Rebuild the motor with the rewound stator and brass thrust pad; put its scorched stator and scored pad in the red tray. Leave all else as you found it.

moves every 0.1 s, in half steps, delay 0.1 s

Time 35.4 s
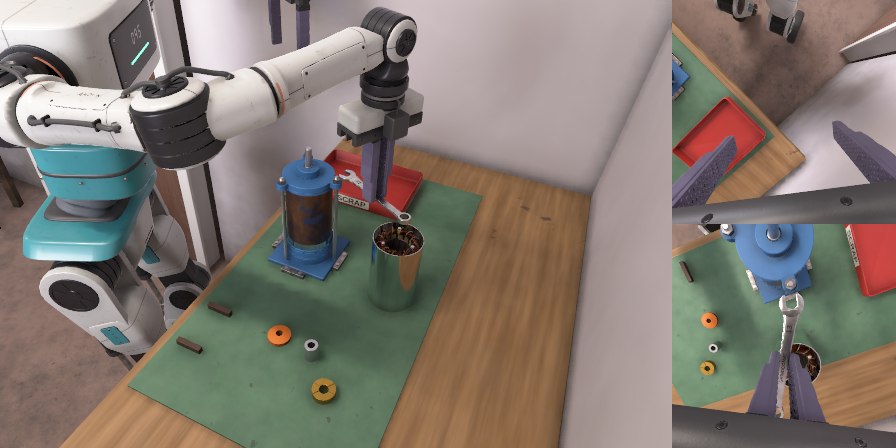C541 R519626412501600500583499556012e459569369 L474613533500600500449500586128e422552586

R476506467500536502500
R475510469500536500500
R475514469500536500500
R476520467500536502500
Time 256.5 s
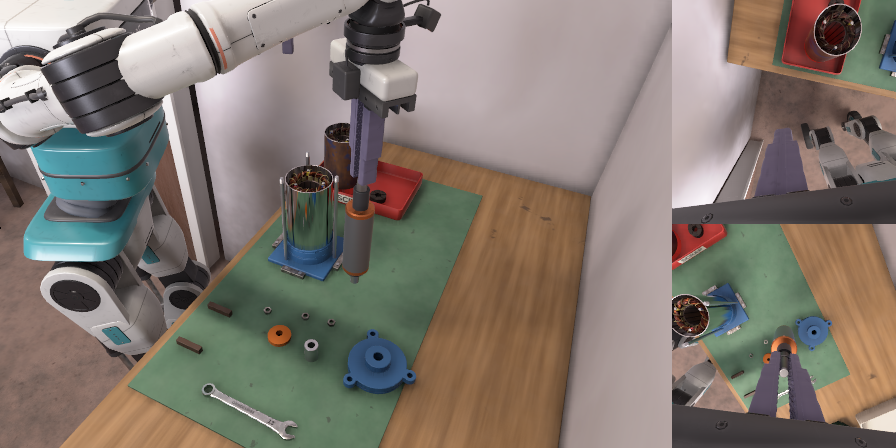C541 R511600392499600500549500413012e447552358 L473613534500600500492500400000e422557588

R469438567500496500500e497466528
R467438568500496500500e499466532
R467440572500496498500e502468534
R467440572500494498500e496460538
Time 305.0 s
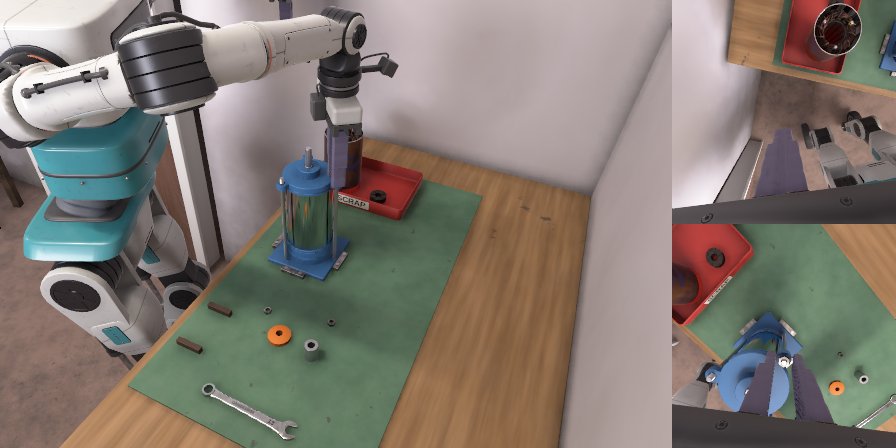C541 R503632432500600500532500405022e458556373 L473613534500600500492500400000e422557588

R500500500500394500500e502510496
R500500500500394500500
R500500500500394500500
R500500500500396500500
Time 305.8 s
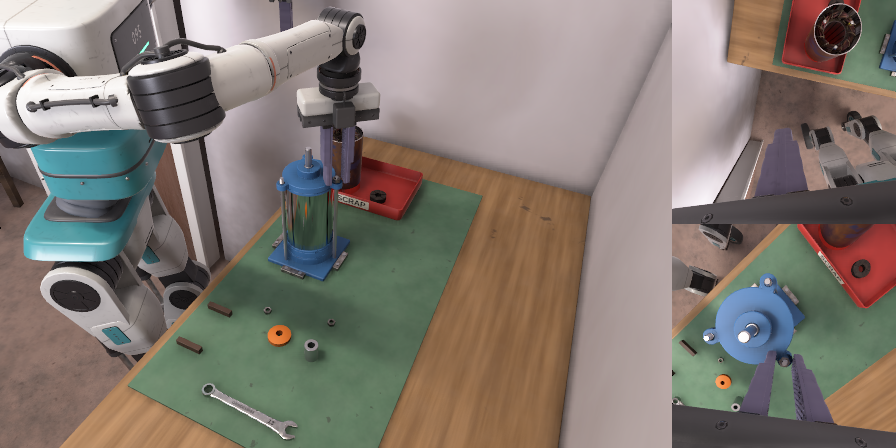C541 R503632432500600500593500537022e459562371 L473613534500600500492500400000e422557588

R500502500498394500500
R500500500498394500500
R500500500500394502500e502506502
R500500500500396500500
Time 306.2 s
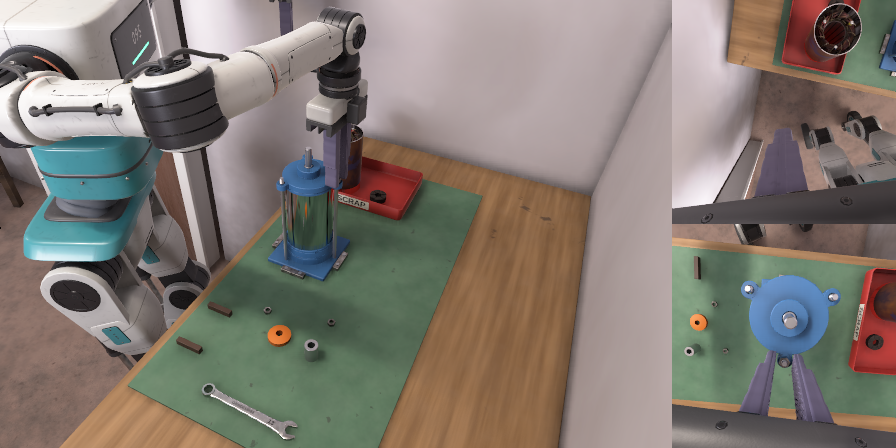C541 R503632432500600500538500593022e460565371 L473613534500600500492500400000e422557588

R500500500500402500500
R500500500500438500500
hold
hold
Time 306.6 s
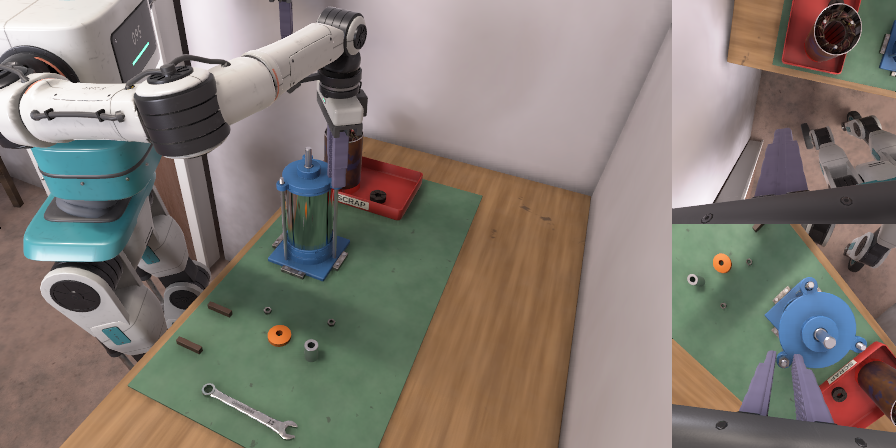C541 R503632432500600500473500596022e460567370 L473613534500600500492500400000e422557588

R500500500500500500478
hold
hold
hold
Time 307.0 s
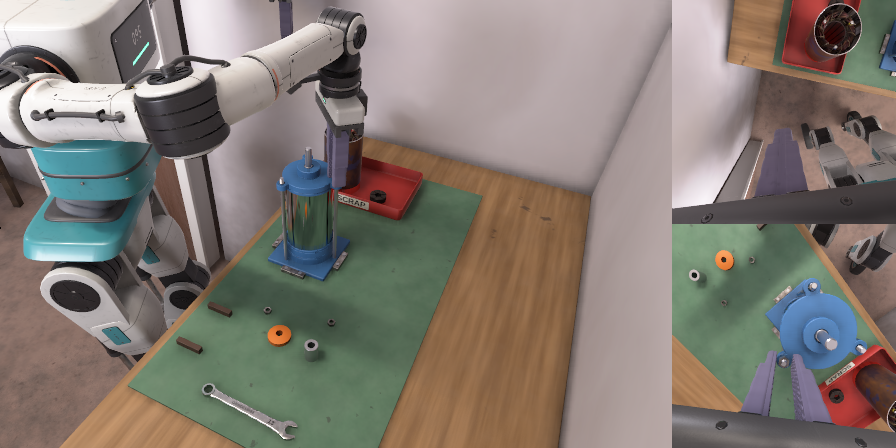C541 R503632432500600500471500596012e460567370 L473613534500600500492500400000e422557588

R500500500500508500500
R500500500500546500500
R500500500500584500500
R500500500500602500500e498486502
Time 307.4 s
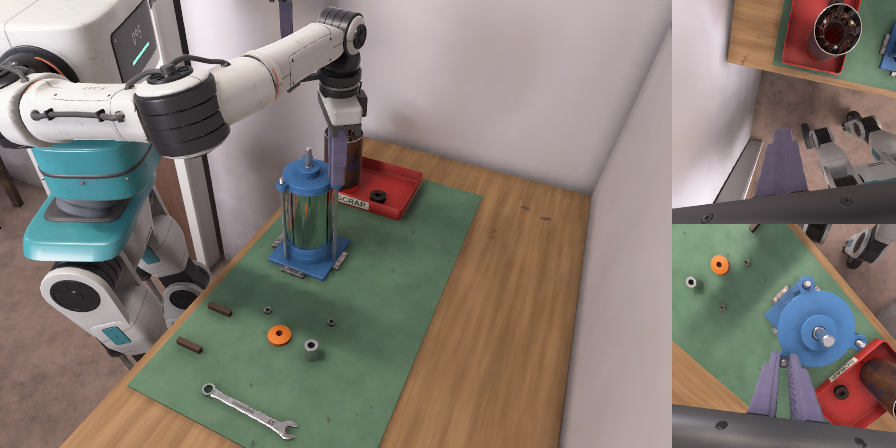C541 R503632432500600500486500599012e460566370 L473613534500600500492500400000e422557588

R500500500500604500500
R500500500500604500500
R500500500500606500500
R500500500500606500500e496484504
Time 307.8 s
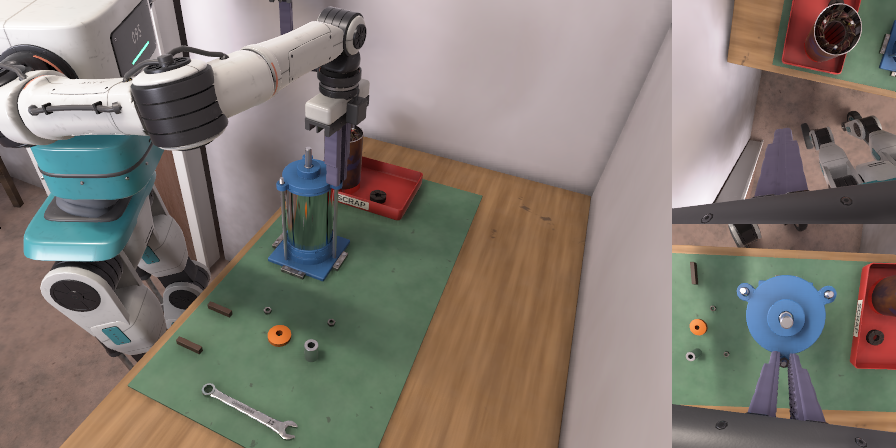C541 R503632432500600500560500580012e460564371 L473613534500600500492500400000e422557588

R500500500500606500500
R500500500500606500500
R500500500500604500500
R500500500500604500500
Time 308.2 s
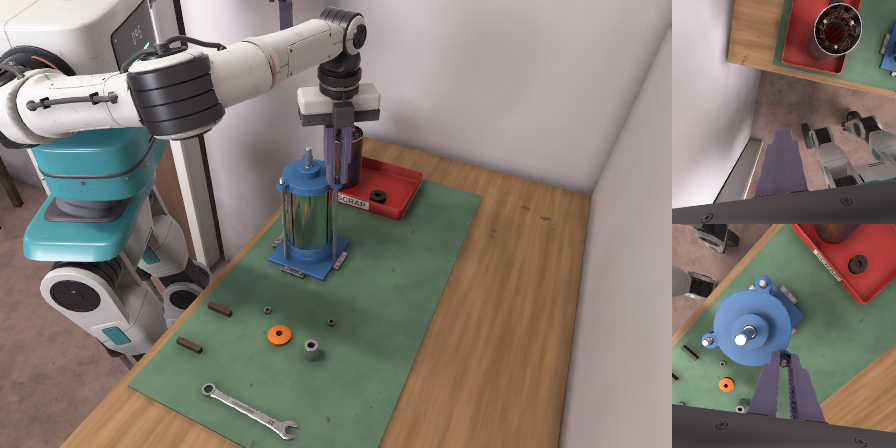C541 R503632432500600500599500512012e459561371 L473613534500600500492500400000e422557588

R500500500500606500500e496482504
R500500500500606500500
R500500500500604500500
R500500500500604500500
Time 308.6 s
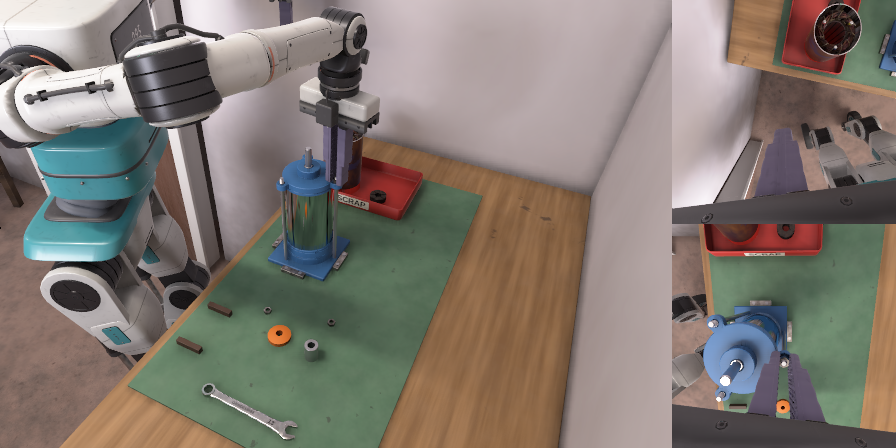C541 R503632432500600500577500437012e459558372 L473613534500600500492500400000e422557588

R500500500500606500500e494482504
R500500500500606500500
R500500500500606500500
R500500500500604500500
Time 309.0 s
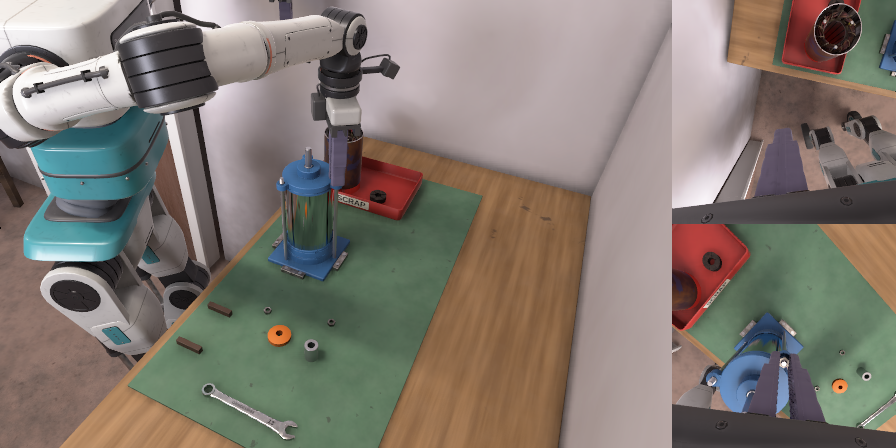C541 R503632432500600500508500400012e458555373 L473613534500600500492500400000e422557588

R498500500500604500500e494478508
R500500500500606500500
R500500500500606500500
R500500500500604500500
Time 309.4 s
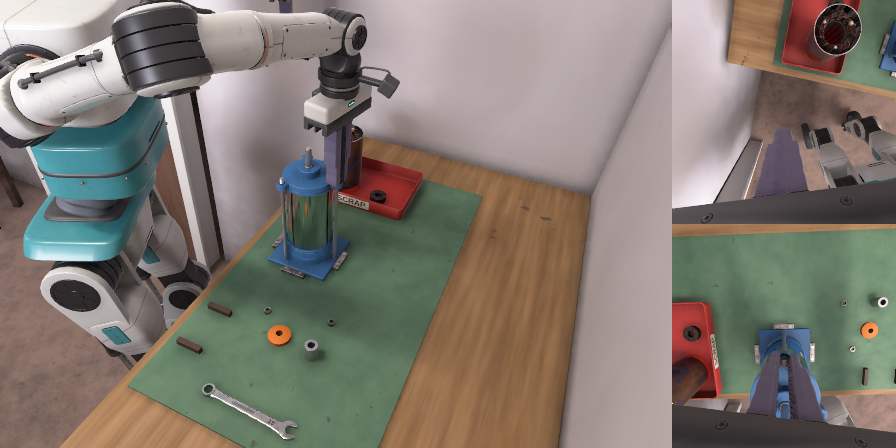C541 R503632432500600500434500425012e457551375 L473613534500600500492500400000e422557588

R500500500500598500500
R500500500500562500500
hold
hold
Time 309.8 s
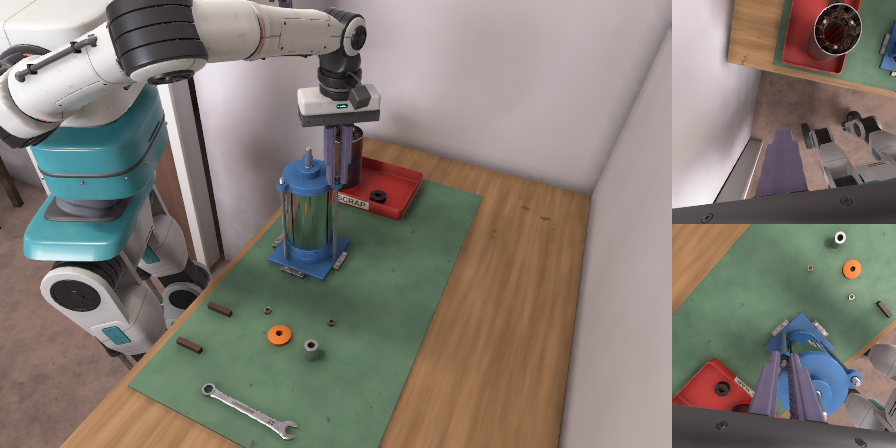C541 R503633432500600500402500481012e456548376 L473613534500600500492500400000e422557588

hold
R500500500500500500514
hold
hold
hold
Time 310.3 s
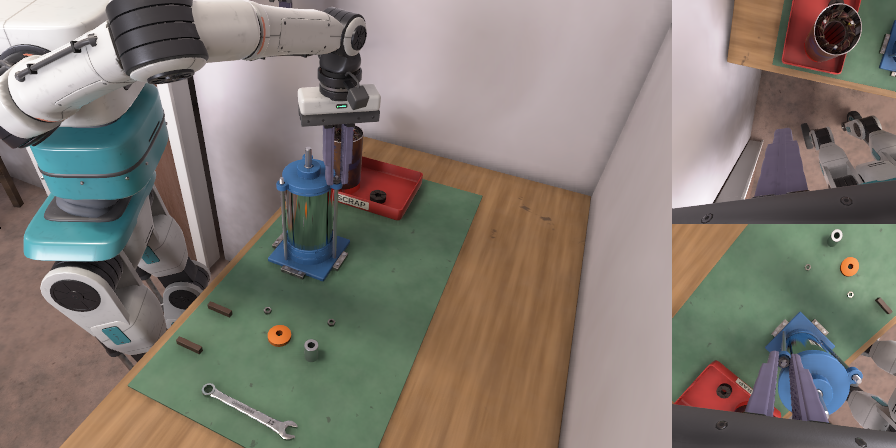C541 R503633432500600500402500482026e456548376 L473613534500600500492500400000e422557588

hold
hold
R500478500
R498456498500498500500
R494454494500490500500
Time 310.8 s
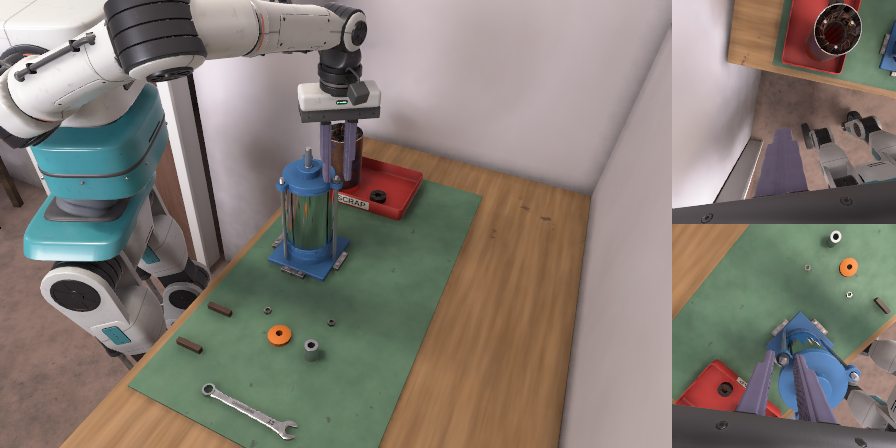C541 R503629432500600500402500482026e455547376 L473613534500600500492500400000e422557588

R490466490500478500500
R487484487500470500500
R485500483498464500500e489498484
R485506483498462500500
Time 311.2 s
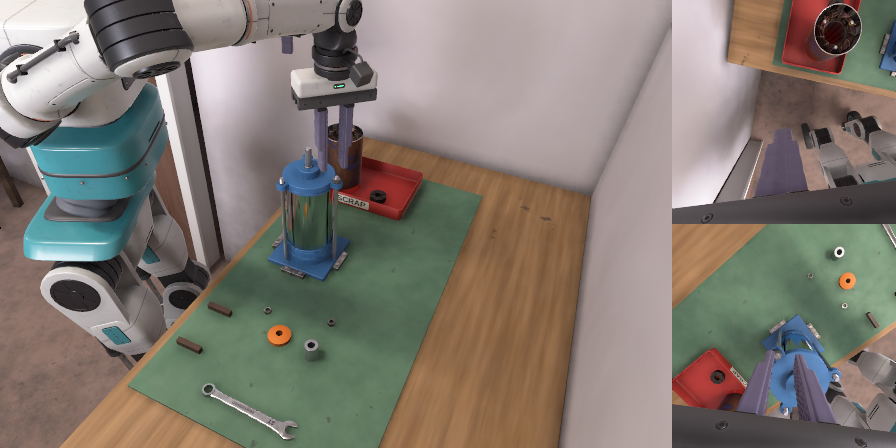C541 R501623430500600500406500465026e453545373 L473613534500600500492500400000e422557588

R485506485500464500500
R485506483500464502500
R485508483500464502500
R485508483500464500500
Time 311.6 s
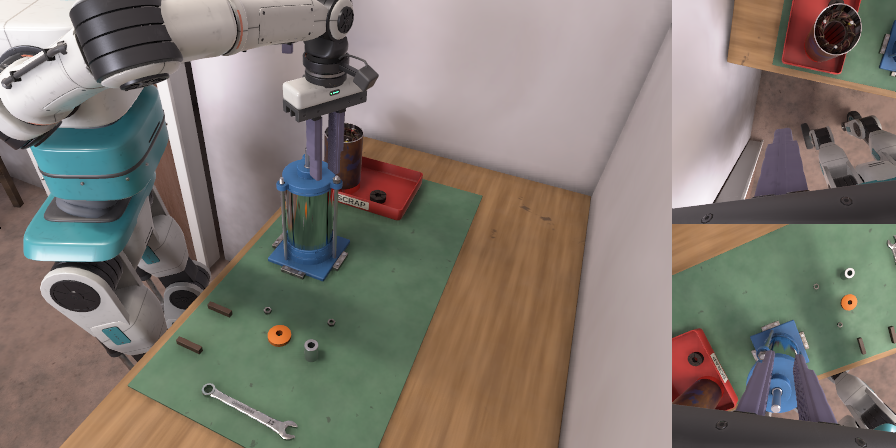C541 R498625426500600500420500440026e451546369 L473613534500600500492500400000e422557588

R483508483500464500500
R483506483500464500500
R485506483500464500500
R485508485500464500500
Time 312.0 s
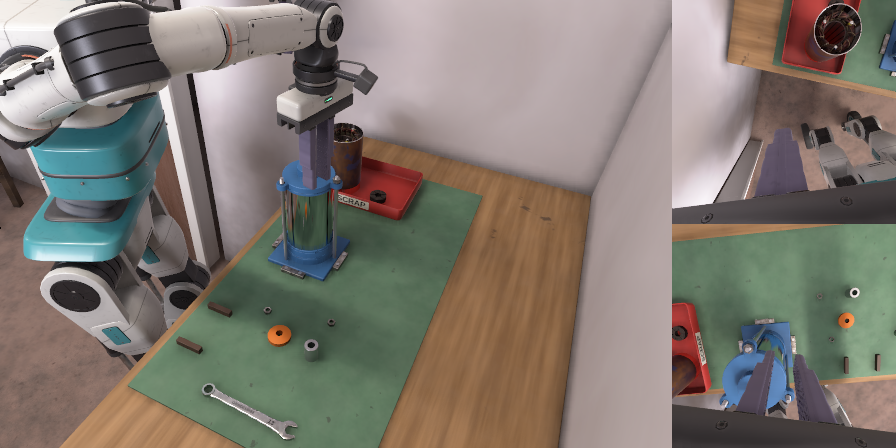C541 R494626422500600500440500420026e449548364 L473613534500600500492500400000e422557588

R485508483500464500500
R483506483500464500500
R483506483500464500500
R485508483500464500500e489504484
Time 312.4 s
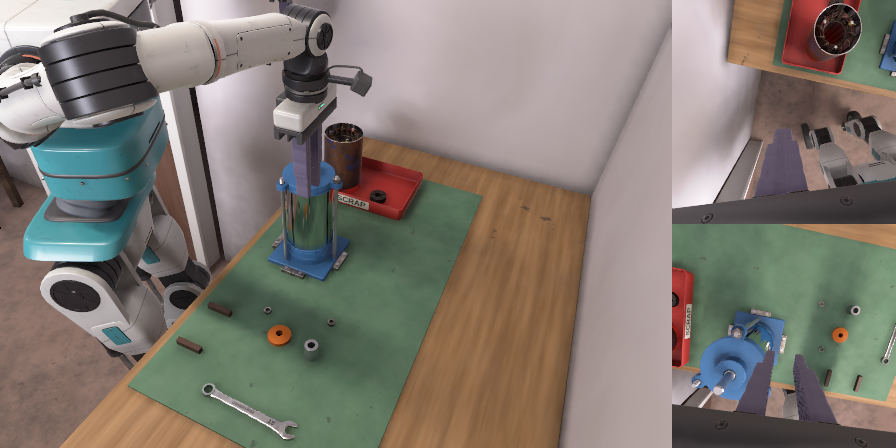C541 R491628418501600500465500406026e447551359 L473613534500600500492500400000e422557588

R485510483500464502500
R485514483500464502500
R485520483498464500500
R485526483498464500500
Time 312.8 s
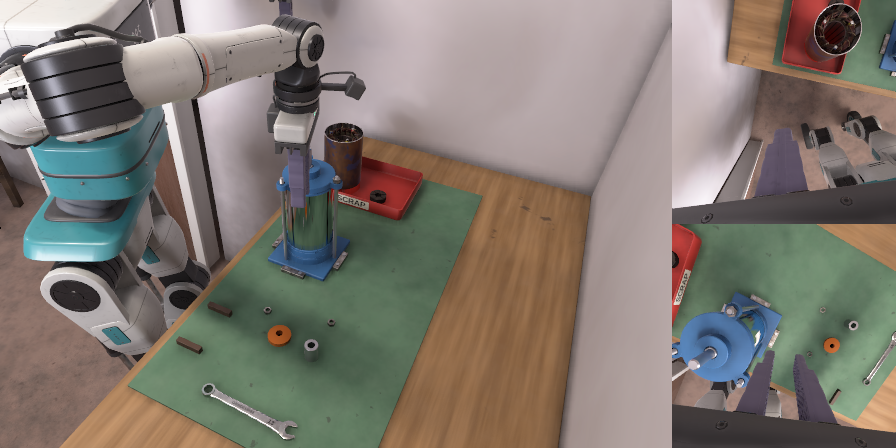C541 R488631414500600500492500400026e444553354 L473613534500600500492500400000e422557588

R483532485500464500500
R483540483500464500500
R485546483500466500500
R485548483500464500500
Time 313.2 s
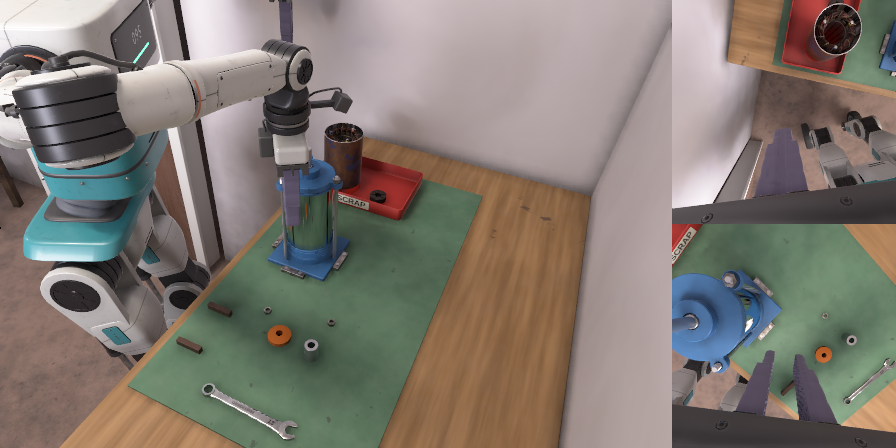C541 R484638411500600500520500402026e443557350 L473613534500600500492500400000e422557588

R485548483500464500500
R485546485500464500500
R485546485500464500500e491518484
R485548483500464500500e491516486
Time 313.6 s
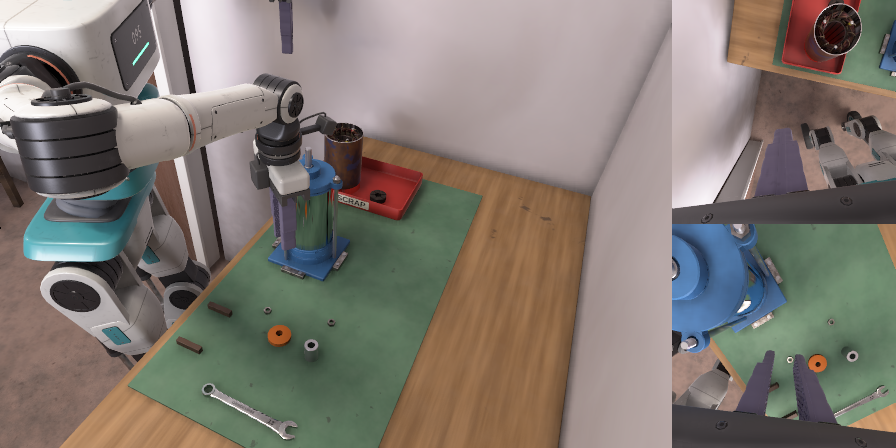C541 R481649407500600500547500412026e441563346 L473613534500600500492500400000e422557588

R485548483500464500500
R483548483500464500500
R485546483500464500500
R485546483500464500500
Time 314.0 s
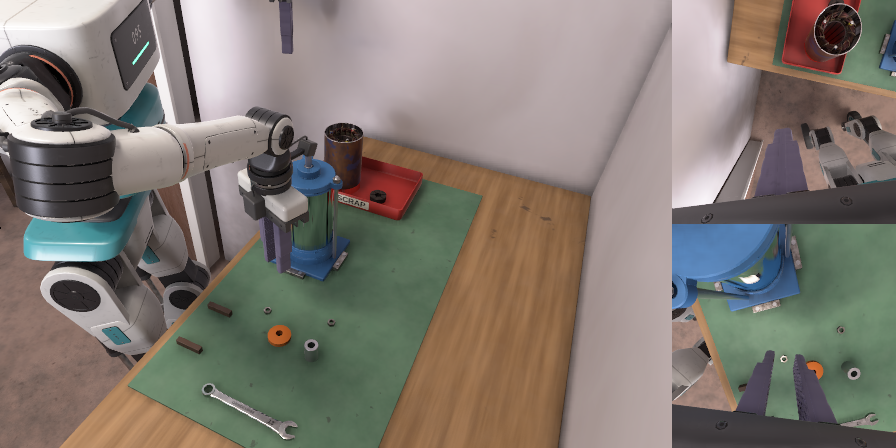C541 R477660403500600500569500428026e439567343 L473613534500600500492500400000e422557588

R485548483500464500500
R483548483500464500500e489534486
R485546483500466500500e487534485
R487540485500470500500
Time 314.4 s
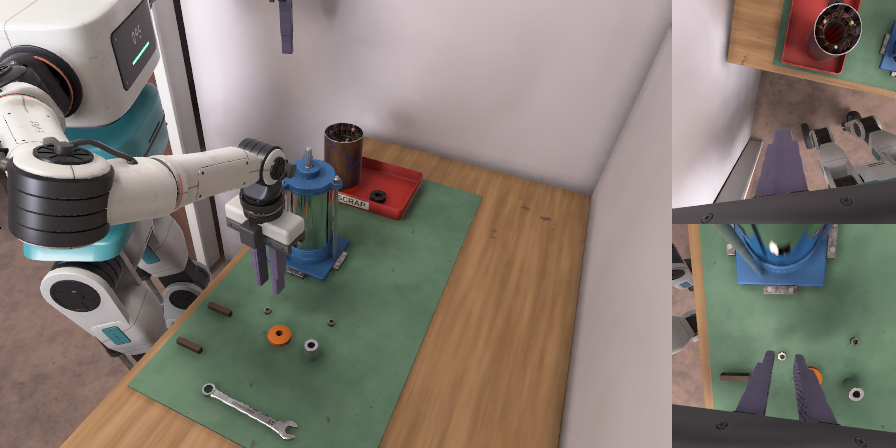C541 R474670399500600500587500450026e438573341 L473613534500600500492500400000e422557588

R489532488500474500500
R494518494500486500500
R498506498500496500500
hold
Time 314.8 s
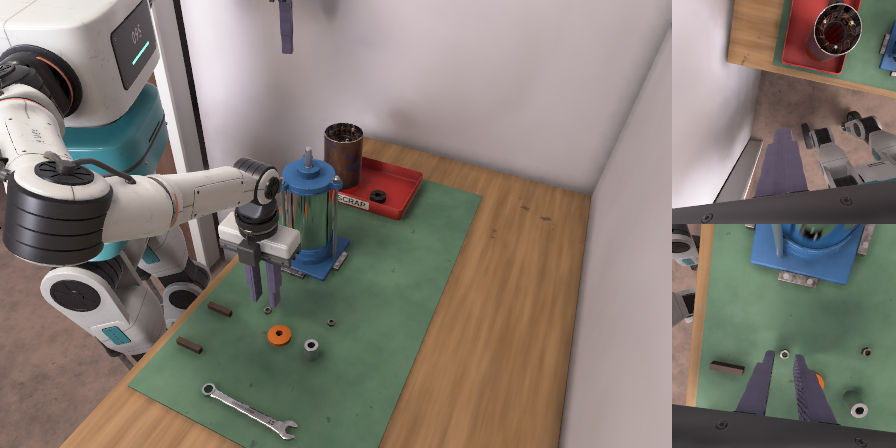C541 R472676397500600500593500464026e436577339 L473613534500600500492500400000e422557588

hold
R502518500500502500497
R502534500e504524500
R502536498e504530502
R500530498
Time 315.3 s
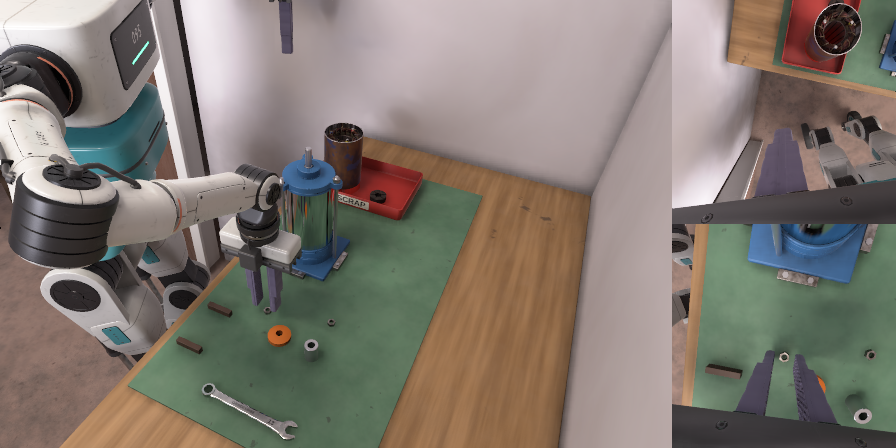C541 R472680397500600500593500463026e437580340 L473613534500600500492500400000e422557588

R500516500
hold
R500500500
hold
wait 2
